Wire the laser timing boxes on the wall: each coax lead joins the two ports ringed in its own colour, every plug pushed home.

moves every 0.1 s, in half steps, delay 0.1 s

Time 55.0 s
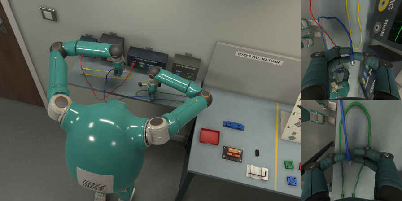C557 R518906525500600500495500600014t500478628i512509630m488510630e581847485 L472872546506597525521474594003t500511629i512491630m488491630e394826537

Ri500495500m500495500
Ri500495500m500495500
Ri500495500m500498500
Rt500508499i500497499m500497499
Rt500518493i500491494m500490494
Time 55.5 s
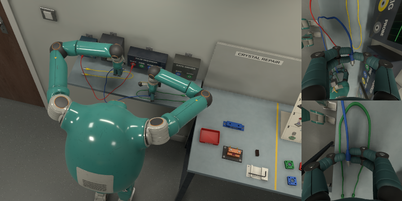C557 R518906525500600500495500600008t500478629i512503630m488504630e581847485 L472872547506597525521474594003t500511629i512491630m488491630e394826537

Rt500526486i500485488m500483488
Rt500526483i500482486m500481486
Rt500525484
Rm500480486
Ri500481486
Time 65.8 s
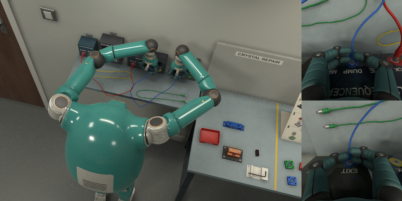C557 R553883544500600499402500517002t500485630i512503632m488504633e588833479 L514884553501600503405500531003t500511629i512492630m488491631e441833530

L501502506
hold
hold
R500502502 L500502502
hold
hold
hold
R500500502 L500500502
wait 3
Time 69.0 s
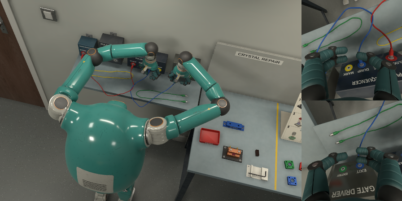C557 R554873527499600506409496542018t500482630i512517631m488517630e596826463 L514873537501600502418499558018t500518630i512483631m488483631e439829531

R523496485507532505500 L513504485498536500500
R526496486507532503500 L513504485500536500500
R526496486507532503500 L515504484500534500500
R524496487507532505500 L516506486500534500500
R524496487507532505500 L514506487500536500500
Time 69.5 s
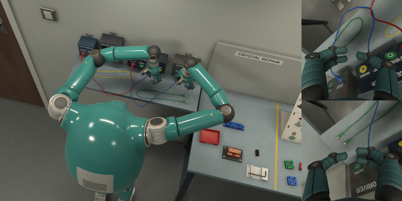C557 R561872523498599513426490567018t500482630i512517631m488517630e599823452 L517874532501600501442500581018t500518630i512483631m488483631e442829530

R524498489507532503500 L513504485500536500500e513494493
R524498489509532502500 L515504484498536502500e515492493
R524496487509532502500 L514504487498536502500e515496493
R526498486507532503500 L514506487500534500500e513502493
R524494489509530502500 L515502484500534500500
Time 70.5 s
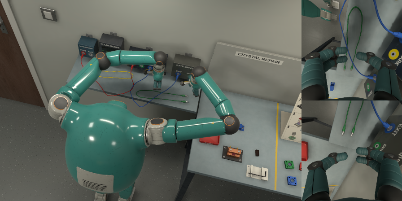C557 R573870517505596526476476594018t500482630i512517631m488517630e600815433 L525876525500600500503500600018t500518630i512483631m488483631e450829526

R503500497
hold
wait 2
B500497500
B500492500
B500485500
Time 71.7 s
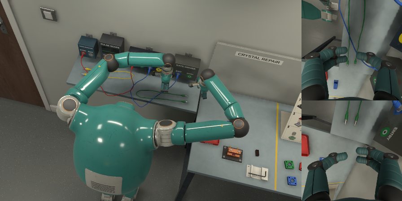C557 R585870514506596527479474594018t500482630i512517631m488517630e612814429 L535876522500600500507500600018t500518630i512483631m488483631e462829523

B501465499
B501465499
B501467499
B501470500
B501474500
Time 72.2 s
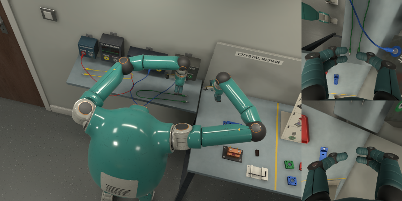C557 R605870510506596527479474594018t500482630i512517631m488517630e630814425 L556876518500600500507500600018t500518630i512483631m488483631e481829519

B500479500
B500485499
B500492499
hold
hold
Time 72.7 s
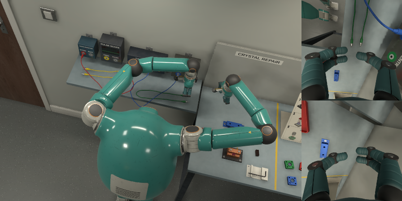C557 R615870508506596527479474594018t500482630i512517631m488517630e640814422 L566876516500600500507500600018t500518630i512483631m488483631e491829517

hold
hold
R502500500
hold
hold
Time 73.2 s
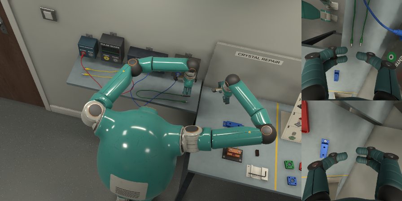C557 R615870508506596527479474594018t500482630i512517631m488517630e640814422 L565876516500600500507500600018t500518630i512483631m488483631e491829517

L501526496506500499500t500502500i500498500m500498500
L503552493514502499500
L504566491516502500500
L504564491516502498500
L501556496512502497500
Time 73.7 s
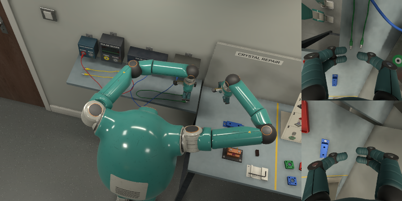C557 R615870508506596527479474594018t500482630i512517631m488517630e640814422 L566885515500600508508492599022t500520630i512481631m488481631e491833517

L500544502506500499500
L501536504
L501530504
L500518502
hold
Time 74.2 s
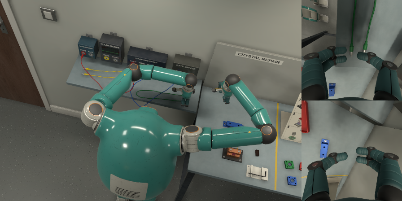C557 R615870508506596527479474594018t500482630i512517631m488517630e640814422 L566897515501599514508486599022t500520630i512481631m488481631e491840517

L500500500
hold
hold
L498512500
L498524500
L498526502
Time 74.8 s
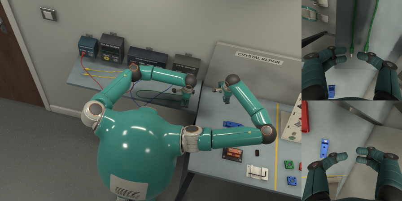C557 R615870508506596527479474594018t500482630i512517631m488517630e640814422 L566900515501599514508486599022t500520630i512481631m488481631e490841517

L498522500
L499520496498500500500
L500514492496500501500
L500508490494500501500
L498504490492500500500
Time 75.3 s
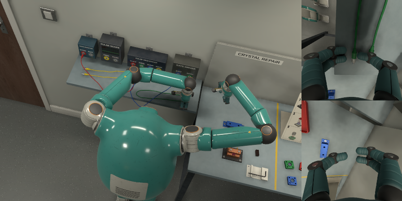C557 R615870508506596527479474594018t500482630i512517631m488517630e640814422 L566905515501599512509488599022t500520630i512481631m488481631e490844517

L498504492492500500500
L499504496492500502500
L502506498492500502500
L502506498492500500500
L500506498492500500500
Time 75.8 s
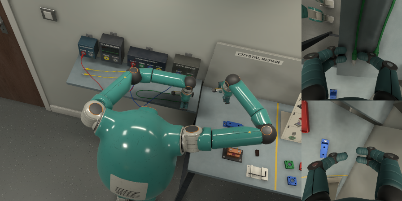C557 R615870508506596527479474594018t500482630i512517631m488517630e640814422 L566906513500600504509496600022t500520630i512481631m488481630e490846517

L500506498492500502500
hold
hold
hold
Rt500498500i500502500m500502500 Lt500495501i500503501m500503501
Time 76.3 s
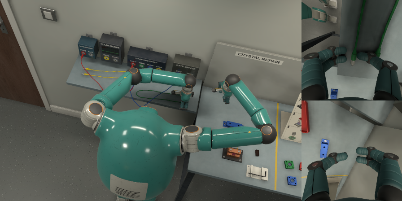C557 R615870508506596527479474594018t500482630i512517631m488517630e640814422 L566906513500600500509500600022t500520629i512482630m488481630e491847516

Lt500494500i500504500m500504500
Li500505500m500505500
Lt500497500i500505500m500505500
Lt500498500i500505500m500504500
Lt500498501i500504501m500504501
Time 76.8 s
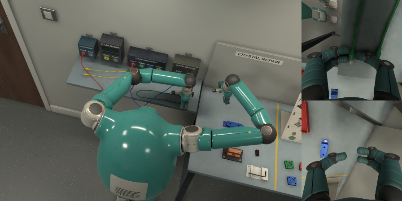C557 R615870508506596527479474594022t500480630i512519631m488519631e640814422 L566906512500600500509500600010t500514629i512487630m488487630e491847516

Lt500502501i500504501m500499501
Li500505500
L498504502500500500500t500500499i500500499m500501500
Lt500490494i500505496m500508496
Lt500482488i500512492m500515491
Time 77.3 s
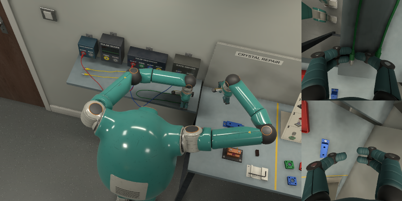C557 R615870508506596527479474594022t500480630i512519631m488519631e640814422 L566906512500600500509500600008t500515629i512491630m488488630e490847516

Lt500477483i500518488m500519488
L500502500t500479485
Lm500519489
L500496500i500518489
L501468504t500480485
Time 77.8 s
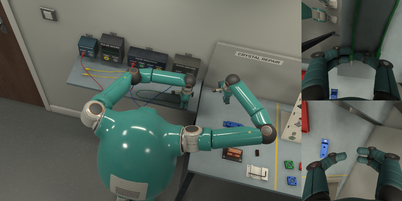C557 R615870508506596527479474594022t500480630i512519631m488519631e640814422 L566907513500600500509500600003t500511627i512492629m488490629e490847516

L503436512t500479484i500519488m500520488
L505410521e503442505
R494502501 L500402529e501436506
R467504509494506501500 L480404537504502499500e481442515
R436508518491510504500 L456416541508504498500
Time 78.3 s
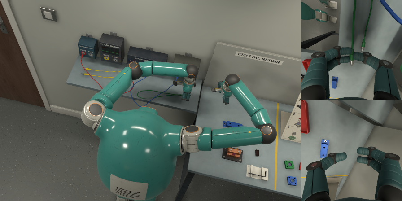C557 R614870508506596527480475595022t500480630i512519631m488519631e640814423 L566887517500600500509500600003t500511628i512492629m488490630e491836518

R412512528487514507500 L428440545514506499500
R398514531485516507500 L409462543516508498500
R394514530485518505500 L400474539516508498500
R394514530485518505500 L397480533514506499500
R396518531485516507500e453526613 L396486529512506499500
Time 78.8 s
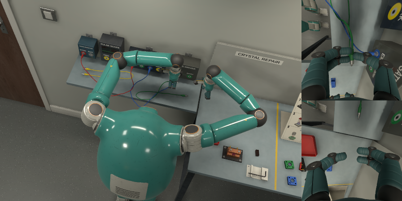C557 R588874515504599514495486599022t500480630i512519631m488519631e638825449 L544873529503599514515486598003t500511628i512492629m488490630e471829527

R401528532485516507500e447524602 L393492528510506500500
R418552535487516505500 L393498524508504500500
R440572536489512505500 L392500522508504500500
R465584526493508504500 L394502521508504500500e388498492
R482578518497506503500 L396500521506504501500e390494483
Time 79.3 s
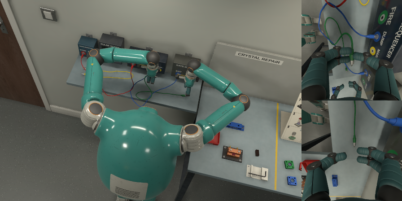C557 R567886524501600501508499600022t500480630i512519631m488519631e625835474 L515872536505597523519477595003t500511628i512492629m488490630e441829531

R492562510 L410500518506502501500
R499544504 L429502514504502499500
R500522502 L461500509
L488500503
L500500500500500502500
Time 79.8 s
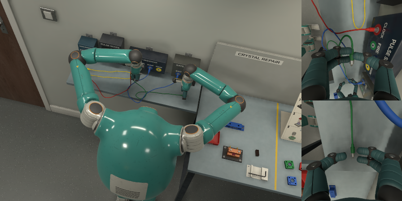C557 R565899525500600500510500600022t500480630i512519631m488519631e622843477 L497872540506596527521473594003t500511628i512492629m488490630e419828526

hold
hold
hold
R498512500
R498524502
R498532502
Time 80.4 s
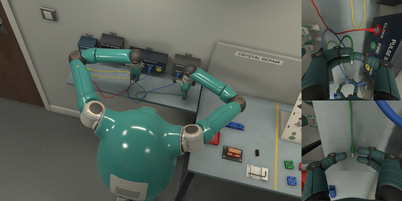C557 R565899526500600500510500600022t500480630i512519631m488519631e622843477 L497872540506596527521473594003t500511628i512492629m488490630e419828526

R498530502
R498524498
R500518498
R500510500
hold
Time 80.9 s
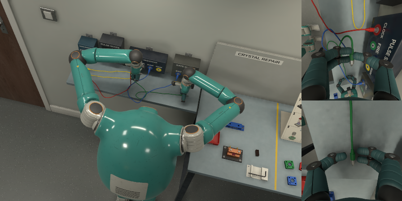C557 R565906526500600500510500600022t500480629i512519631m488519631e622847477 L497872540506596527521473594003t500511628i512492629m488490630e419828526

hold
Rt500505500i500496500m500496500
Ri500495500m500495500
hold
Rt500503501i500495501m500496501
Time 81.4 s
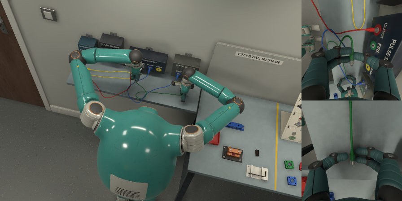C557 R565907526500600500510500600014t500484629i512515630m488515630e622847477 L497872540506596527521473594003t500511628i512492629m488490630e419828526

Ri500496501m500496501
Rt500502501i500495501m500496501
Rt500503500i500495500m500498500
Rt500498500i500497500m500501500
Rt500508495i500493496m500493496
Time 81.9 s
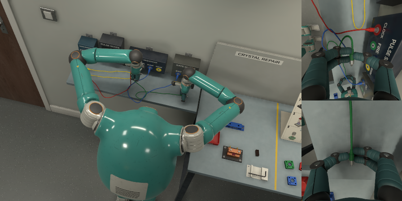C557 R564906526500600501510499600007t500487630i512510631m488512631e622847477 L497872540506596527521473594003t500511628i512492629m488490630e419828526

Rt500516488i500487491m500485491
Rt500523483i500481487m500480487
hold
R500496498 L500500500500498500500
R500468498498496500500m500481488 L500500502499490496500
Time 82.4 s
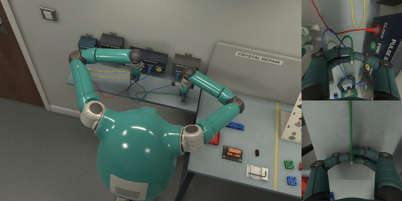C557 R564907526500600501510499600003t500489627i512508629m488510629e622847477 L497872540506596527521473594003t500511628i512492629m488490630e419828526

R499434496498490500500t500521484i500482488m500480488 L502500502497480495500
R499404496502480500500 L500500500496470493500
R498396492502472498500 L500500500494466493500
R500404492503468497500 L500500502494464493500
R499424494507464496500e503454497 L500500502496464491500
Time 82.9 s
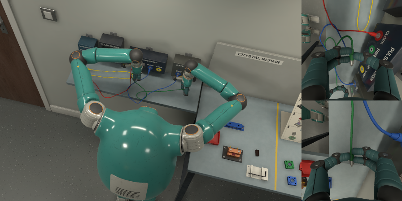C557 R564886524500600501493499600003t500489628i512508629m488510630e622838477 L497872540505597525497475597003t500511628i512492629m488490630e420829526

R502448498513464493500 L500500502496464491500
R502464498517466492500 L500500502494464493500
R504476499517468492500 L500502502494464493500
R504480501515466493500 L501500504496466493500
R505484503511464494500 L501502506494466493500
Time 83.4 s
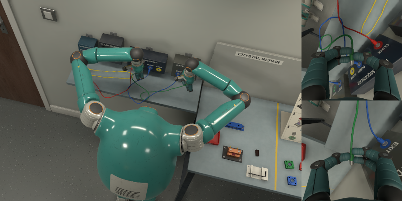C557 R565874524504599515461488591003t500489628i512508629m488510630e624830475 L497872541504597522463481591003t500511628i512492629m488490630e421830527

R503488503507464494500 L503502505494464493500
R503496505501464494500 L504502507495464495500
R506502507496462493500 L502502508495464495500
R506504509494462493500 L502502510495464495500
R504502509495464495500 L502502510495464495500
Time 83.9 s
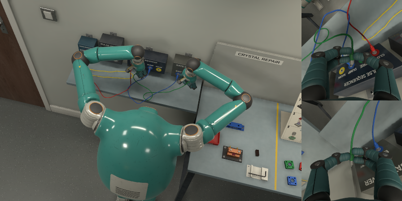C557 R566872526504598519432489572003t500489628i512508629m488510630e625829473 L498872543503598518434488574003t500511628i512492629m488490630e422830527

R504502509495462495500 L502502508495464495500
R506504509495462495500 L502504508494464493500
R506506509493462495500 L502508510493466495500
R505508511491464496500 L503510512491466498500
R505512513489464496500 L503516512487466499500
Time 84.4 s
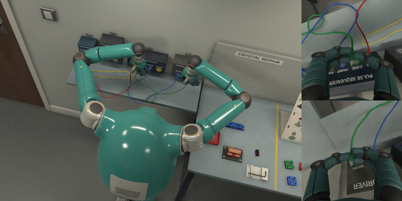C557 R567873528502599513411496545003t500489628i512508629m488510630e625830474 L498873545502599513413496549003t500511628i512492629m488490630e424832528

R506518517485466499500 L503522514485468499500
R506526517486472501500 L503528516486474501500
R506532517488478501500 L503532516488480501500
R503534516494486499500 L503532514492488500500
R503532514498492498500 L503530512498494500500
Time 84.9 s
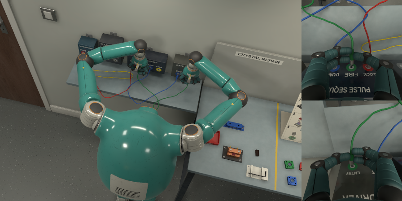C557 R569880532500600502402500520003t500489628i512508629m488510630e622833478 L499880549500600501403500526003t500511628i512492629m488490630e427836529

R502520508 L501518506500498500500
L500506502
Rt500522483i500481488m500480487
hold
hold
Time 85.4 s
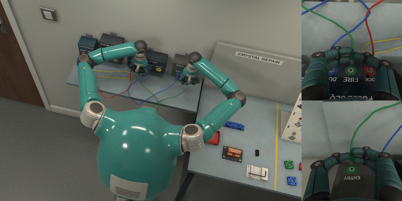C557 R569883534501600501402500518003t500489628i512508630m488510630e621835479 L499884550500600500403500524003t500511628i512492629m488490630e428838529

R500500502 L500500502
R501502504498500500500 L501502506
R501502506 L504502509
R502504508498500502500 L505502511
R502504510498500502500 L505502511
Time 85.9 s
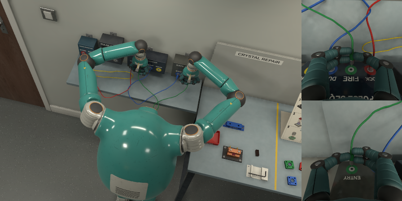C557 R569884534500600500402500518003t500489628i512508630m488510630e620835480 L500884551500600500403500524003t500511628i512492629m488490630e428838529

R502504510498500500500 L504502509
R502502510 L504500509
R502500510 L503500512
R502500510 L503498512
R503498512 L502498510
